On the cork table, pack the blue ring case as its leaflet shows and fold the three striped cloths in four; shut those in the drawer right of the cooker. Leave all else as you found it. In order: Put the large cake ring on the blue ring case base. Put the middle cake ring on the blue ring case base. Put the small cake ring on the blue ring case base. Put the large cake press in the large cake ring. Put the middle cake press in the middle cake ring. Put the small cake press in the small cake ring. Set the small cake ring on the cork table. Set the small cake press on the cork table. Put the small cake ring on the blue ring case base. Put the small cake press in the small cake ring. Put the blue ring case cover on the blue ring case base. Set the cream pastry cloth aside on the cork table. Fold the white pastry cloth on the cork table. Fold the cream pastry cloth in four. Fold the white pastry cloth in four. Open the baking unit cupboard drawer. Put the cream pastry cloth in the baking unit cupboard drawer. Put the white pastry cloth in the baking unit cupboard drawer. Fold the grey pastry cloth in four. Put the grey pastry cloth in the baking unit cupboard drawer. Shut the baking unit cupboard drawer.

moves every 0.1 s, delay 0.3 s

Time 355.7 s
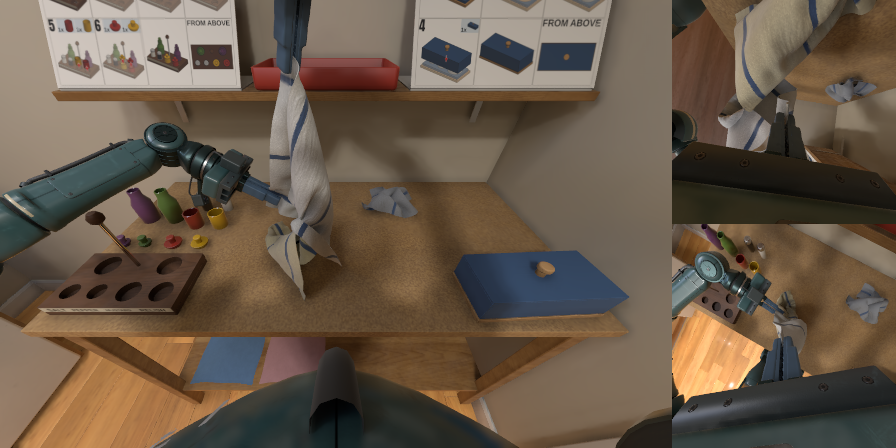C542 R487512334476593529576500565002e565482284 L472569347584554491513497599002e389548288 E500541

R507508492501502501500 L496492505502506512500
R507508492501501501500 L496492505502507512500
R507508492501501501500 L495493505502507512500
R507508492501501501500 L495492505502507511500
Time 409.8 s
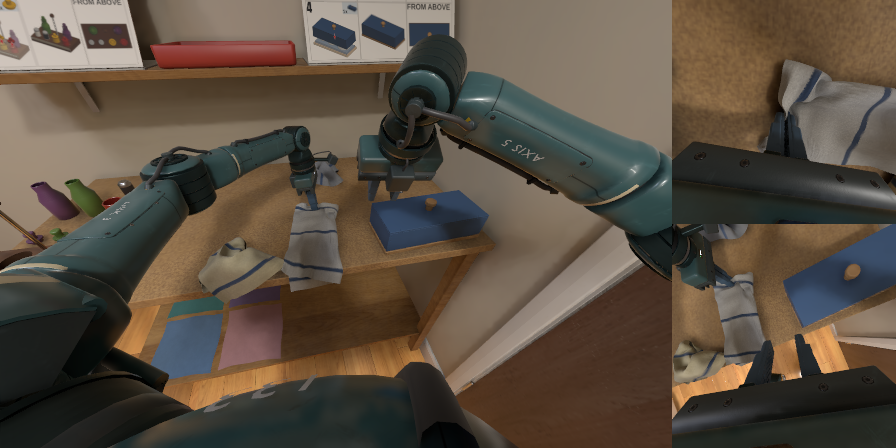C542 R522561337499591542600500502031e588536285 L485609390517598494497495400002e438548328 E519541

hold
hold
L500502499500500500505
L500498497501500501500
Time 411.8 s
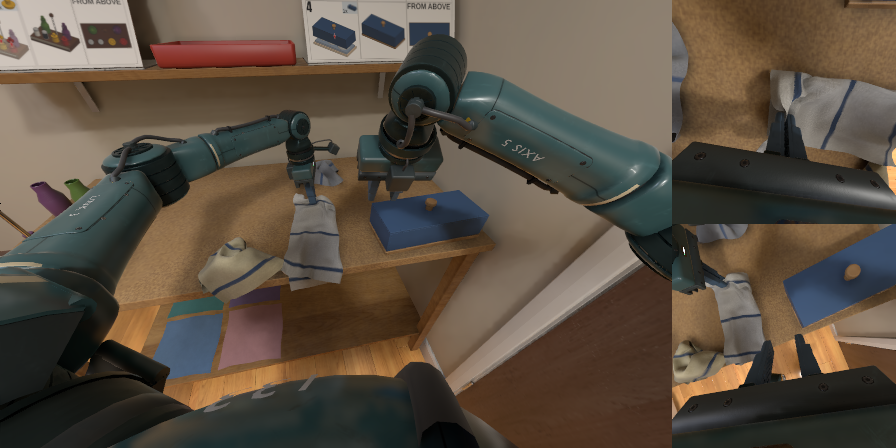C542 R522561337499591542600500502031e588536285 L485598385514599500500500400002e429544327 E519541

L501513503498501498500
L501513503498501498500e507504502
L501511503498501499500e508502502
L501510503498501499521
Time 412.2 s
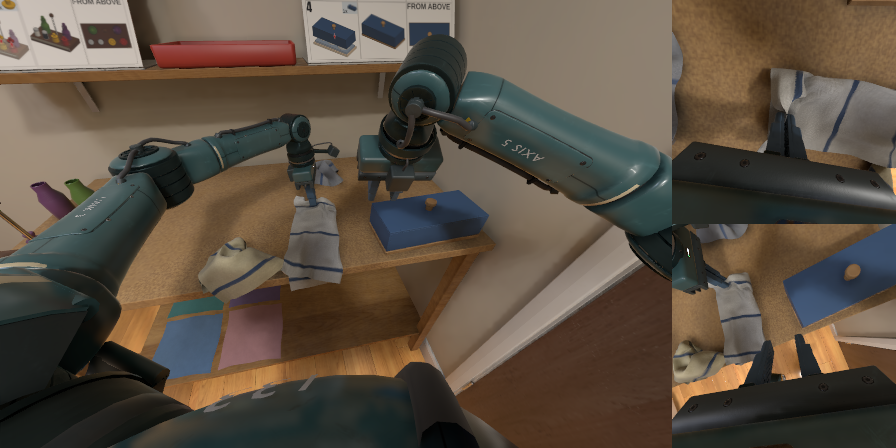C542 R522561337499591542600500502031e588536285 L485602385515599498499498400002e431545327 E519541

L500507503
L500504502499501499540
L500502502500500500532
L499501502500500500540
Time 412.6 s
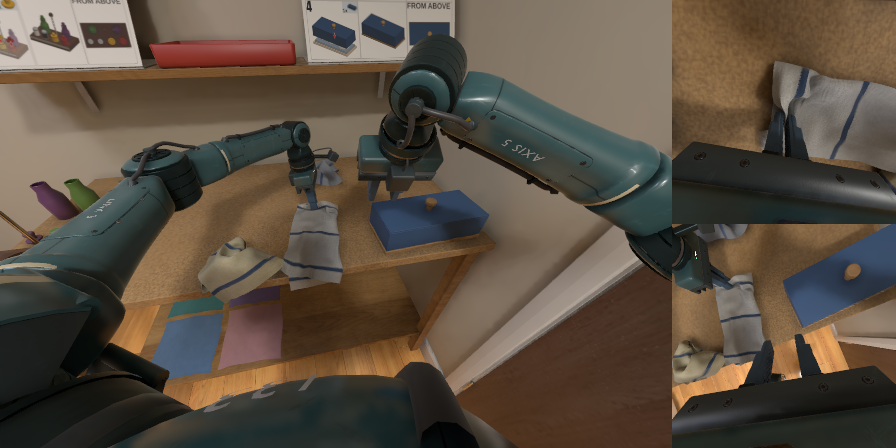C542 R522561337499591542600500502031e588536285 L485606387517598495498495400014e434547327 E519541

L499500502500500500538
hold
L500500501
L500500501
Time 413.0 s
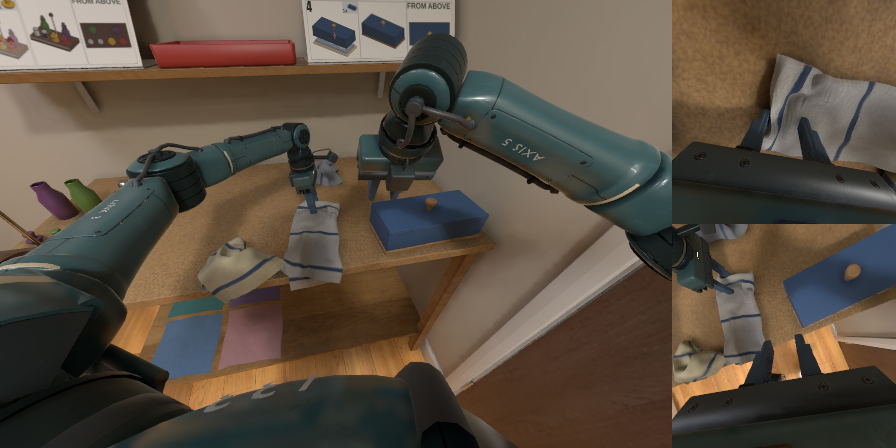C542 R522561337499591542600500502031e588536285 L485606388517598495497495400050e435547328 E519541

hold
hold
hold
hold
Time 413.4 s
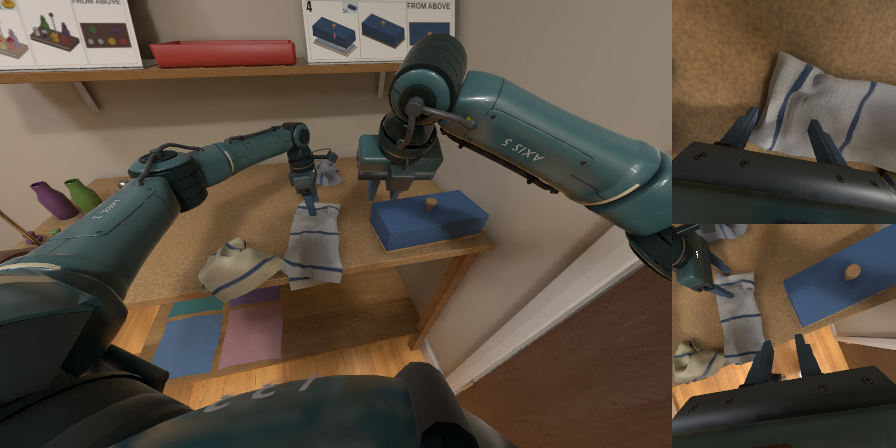C542 R522561337499591542600500502031e588536285 L485606388517598495497495400070e435547328 E519541

hold
L500495495500500500497
L499490490
L498488487
L498491486500500500497
L498494483501501501500
L497497481
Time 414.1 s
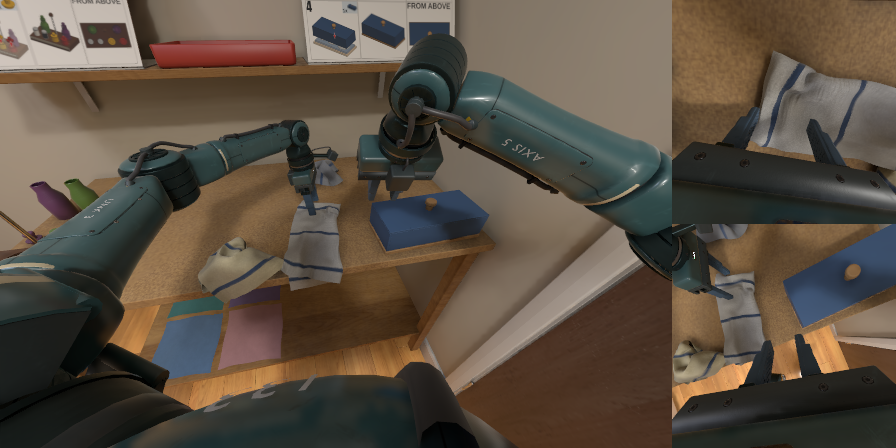C542 R522561337499591542600500502031e588536285 L485603385517598495497495400067e433546327 E519541

L496499479501502501500
L495501477501502501500
L495502477501502501500e480497492
L496502477501501501497
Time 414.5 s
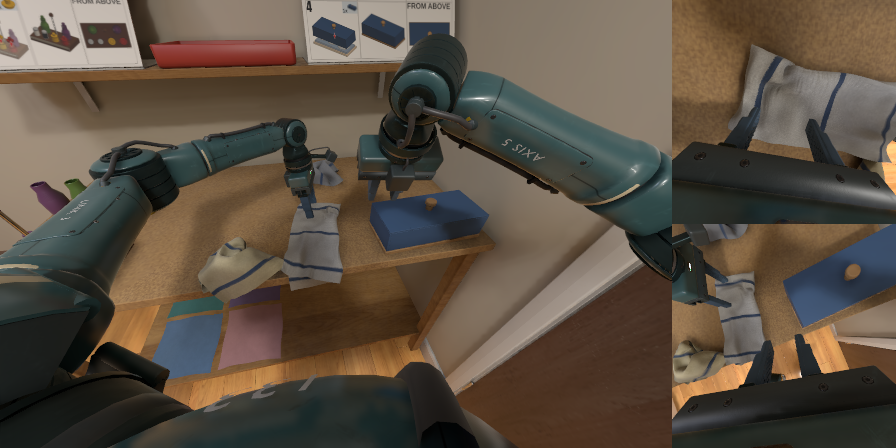C542 R522561337499591542600500502031e588536285 L484601378516599496496496400064e425545325 E519541

L496501477501501501500
L495501477502502501500
L495502479
L497504482501502500500
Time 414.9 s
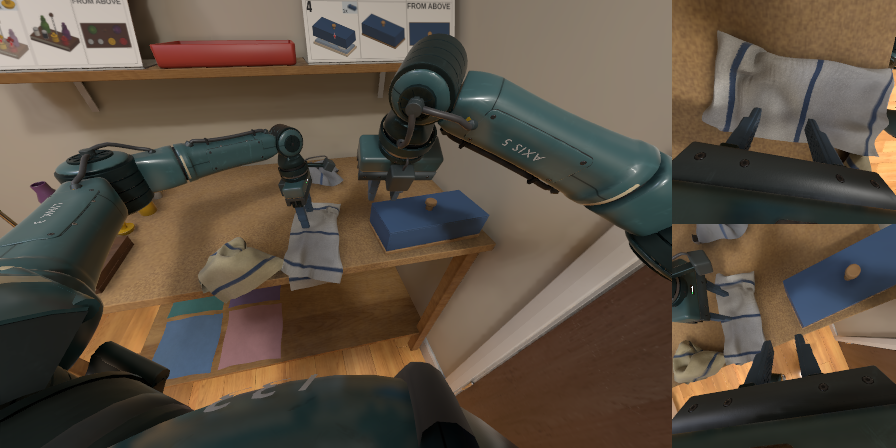C542 R522561337499591542600500502031e588536285 L482602366514599497494498400061e415544321 E519541

L498507486
L499508490
L499509494
L500509497
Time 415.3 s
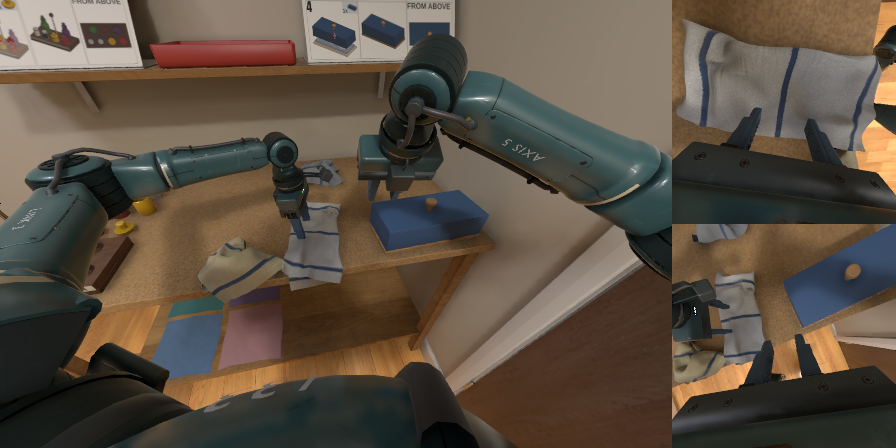C542 R522561337499591542600500502031e588536285 L480603359514599499491500400061e410545319 E519541

L500508499
L501506500
L500504500
L500503500
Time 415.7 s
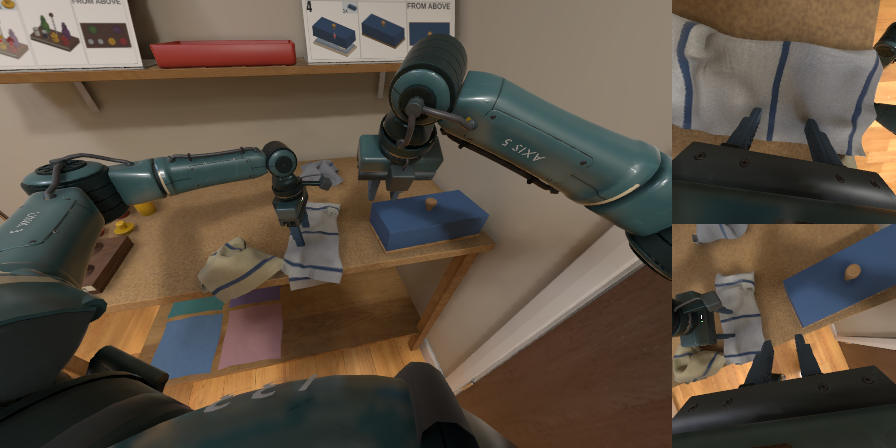C542 R522561337499591542600500502031e588536285 L480607356514599499491500400061e408546318 E519541

L500502500500500501497
L500501500500500501496
hold
L500500500500500500503
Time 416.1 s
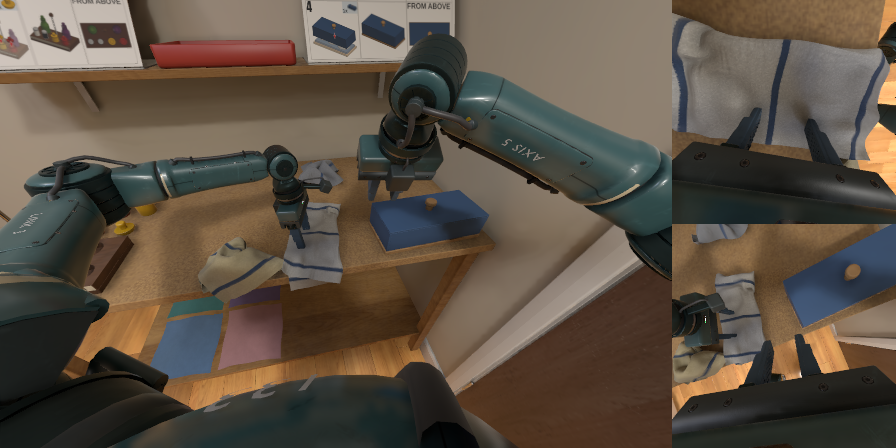C542 R522561337499591542600500502031e588536285 L480609356513599499491500400058e409547318 E519541

hold
hold
hold
hold
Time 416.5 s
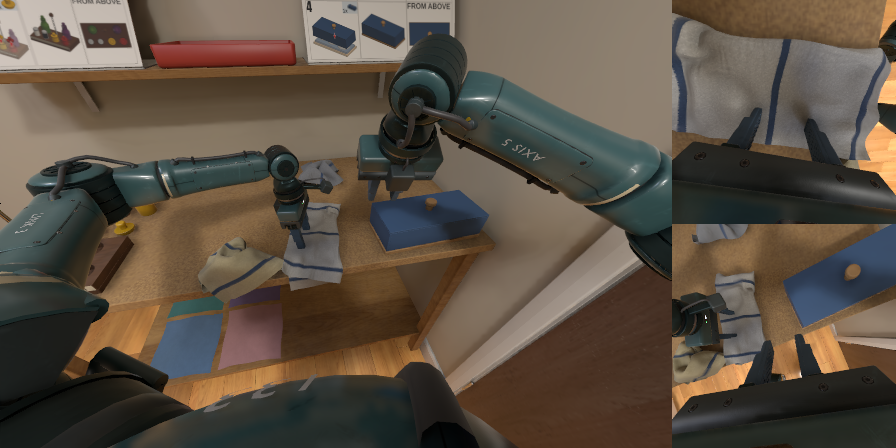C542 R522561337499591542600500502031e588536285 L480609356513599499491500400060e409547318 E519541

L501500498500498499500
L501500496500495499500
L501501494500494500500
L501501494500494500500
L501501494500495500500
L501501495500495500500
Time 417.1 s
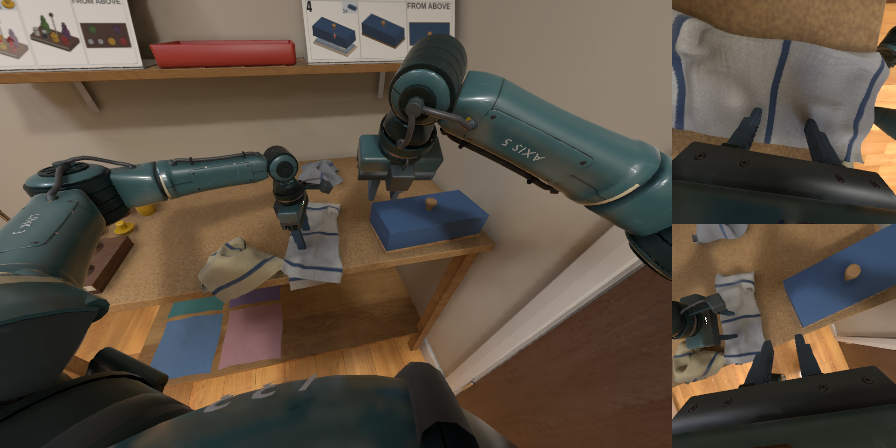C542 R522561337499591542600500502031e588536285 L481609355514599500497500400060e408547317 E519541

L502501494500494500500
L502501494500494500500
L501500494500495500500e498497499
L501500495500495500500e498497499
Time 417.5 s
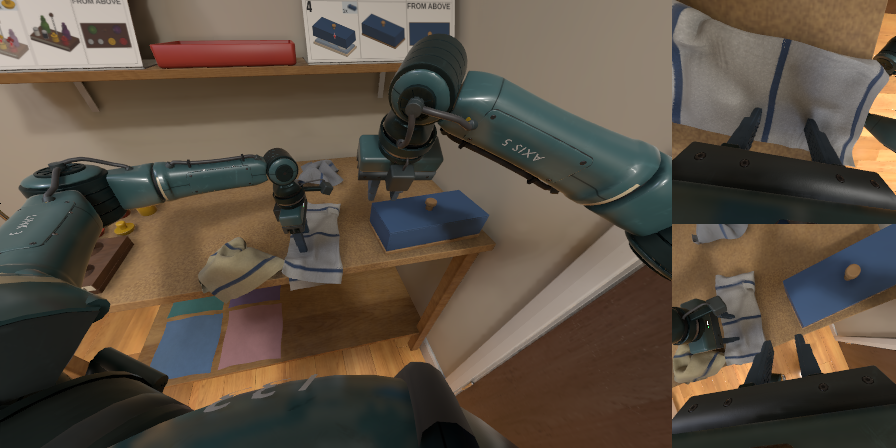C542 R522561337499591542600500502031e588536285 L481609353514599501505500400060e407547317 E519541

L501499496500494500500e498498499
L501498496500495500500
L501496497500497500500
L501494499
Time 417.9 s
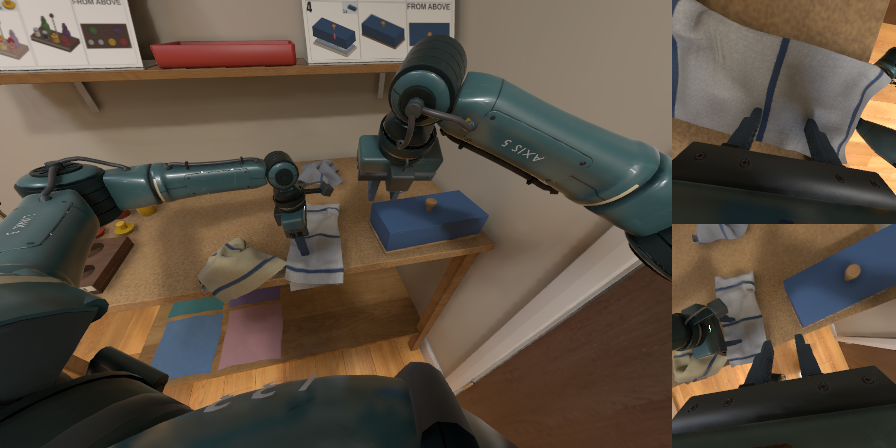C542 R522561337499591542600500502031e588536285 L481609350513599502513500401060e407547317 E519541

L501492502
L500491505
L501490509499503499500
L502490513499505499503
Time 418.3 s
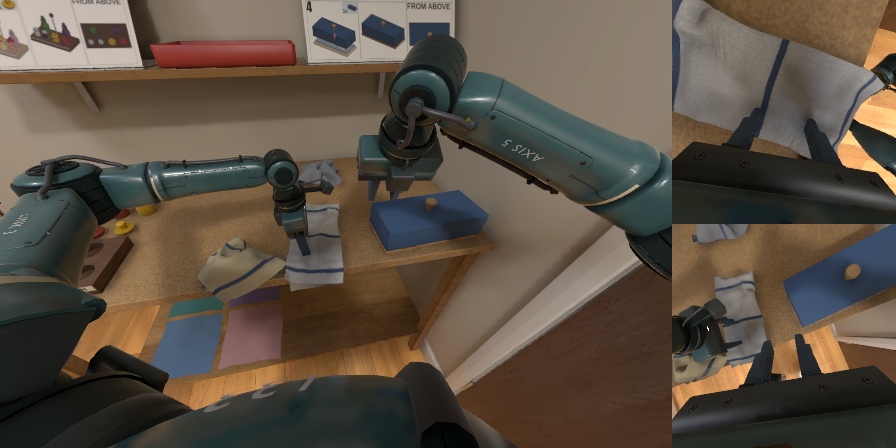C542 R522561337499591542600500502031e588536285 L482607349513599502516500401060e407546316 E519541

L502490517499506499500
L502490519498506499500
L502490520498506499500
L502490520498506499500
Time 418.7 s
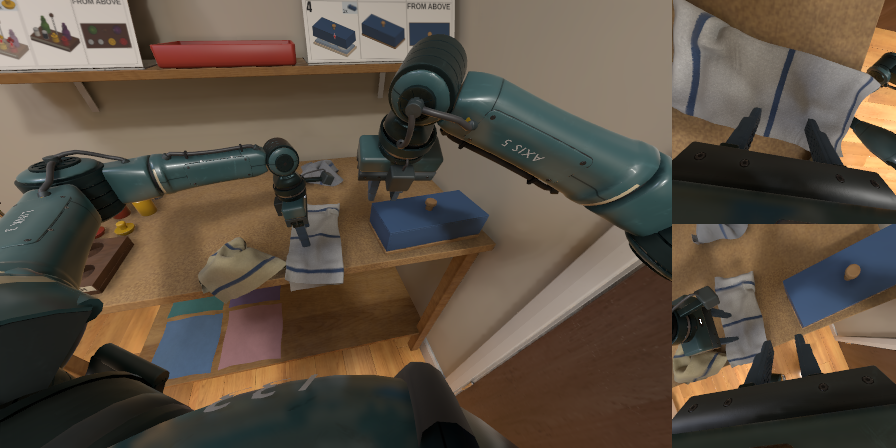C542 R522561337499591542600500502031e588536285 L482602355515599500510498400063e409545318 E519541

L502491518498506498500
L502492515499506498500
L501495511
L501497507500501500500
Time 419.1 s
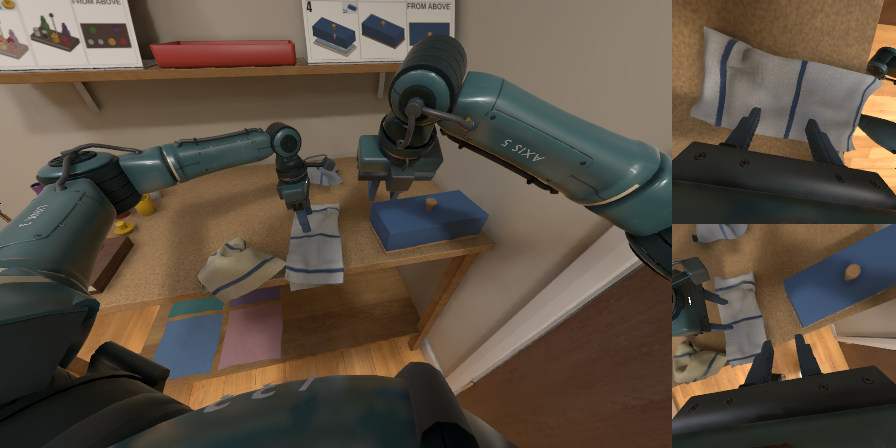C542 R522561337499591542600500502031e588536285 L483598363516599496502496400063e413544320 E519541

hold
L500499501
hold
hold
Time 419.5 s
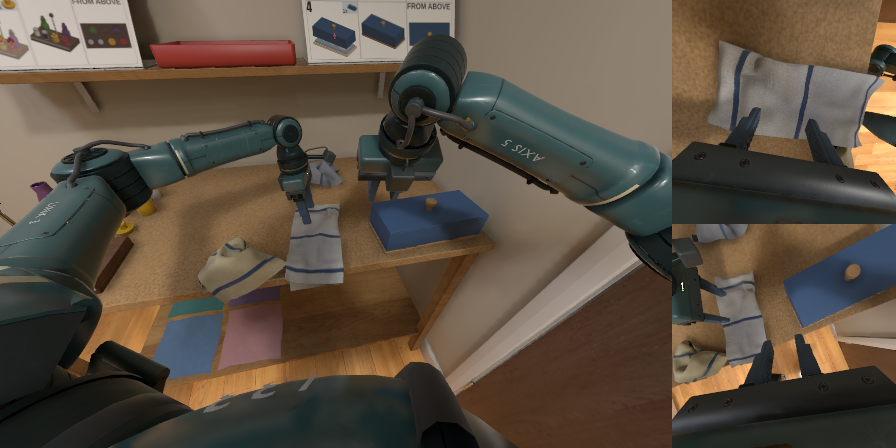C542 R522561337499591542600500502031e588536285 L484596367517598494497495400063e416544322 E519541

hold
L497507499501501501500
L495514498502501501500
L493518497502501502500
L494518497502501502500e493502496
L495516498503501501500
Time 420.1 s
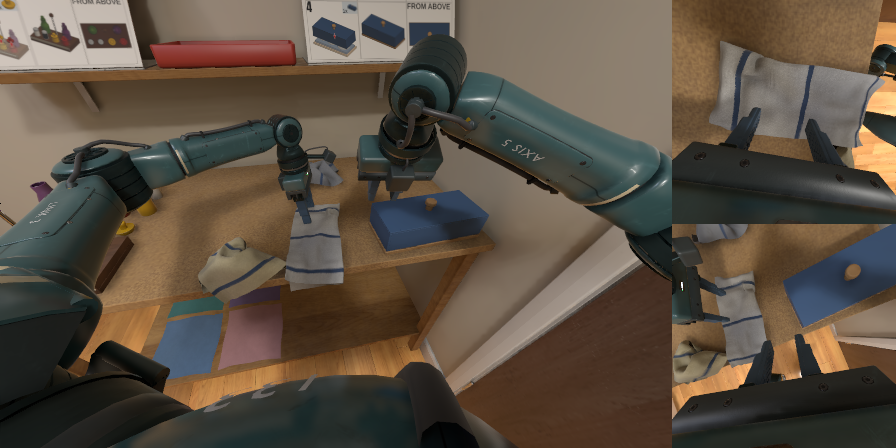C542 R522561337499591542600500502031e588536285 L483597367517598495497495400063e416544322 E519541

L496514499503501501500
L496512499
L497509499
L499506499
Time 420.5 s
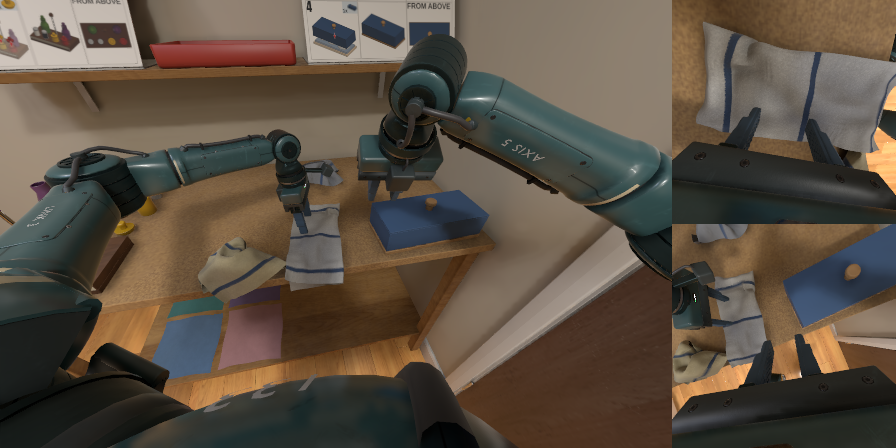C542 R522561337499591542600500502031e588536285 L481604366514599498496499400063e413545321 E519541

L500504499
L501502500
hold
L500502500
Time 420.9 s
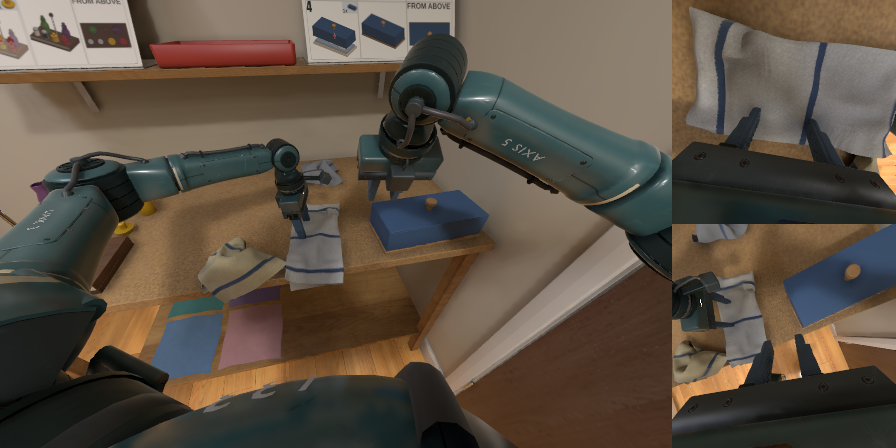C542 R522561337499591542600500502031e588536285 L480609365514599499495500400063e413547320 E519541

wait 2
L501502498500499500500
L501502496500497500500
L501502494500496500500
L501502494500495500500
L501502494500495500500
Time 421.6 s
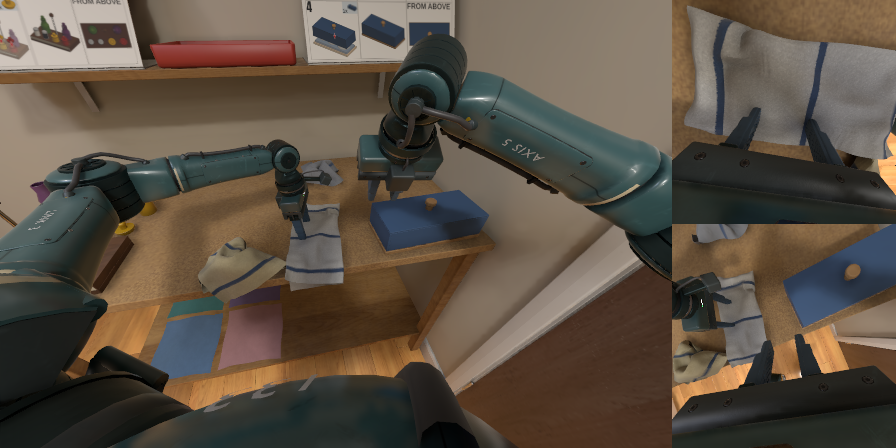C542 R522561337499591542600500502031e588536285 L480609365514599499496500400063e413547320 E519541

L501502494500496500500
L501502494500496500500
L501501494500495500500
L500501495500495500500
